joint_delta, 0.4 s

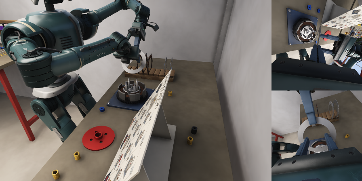R joints 92 40 -90 110 114 -44 -29, 423 24 212, 0 77 -64, 100 0 0, 52. L joints 120 48 -114 110 136 -51 45, 424 75 246, 0 -64 -77, 0 -77 64, 2. Torso joints 417. Base. Camera 689 -748 531, -27 81 -52, 95 30 -3

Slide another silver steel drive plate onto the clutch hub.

R504489483497497516502500 L499501500500500501499499 B500500500
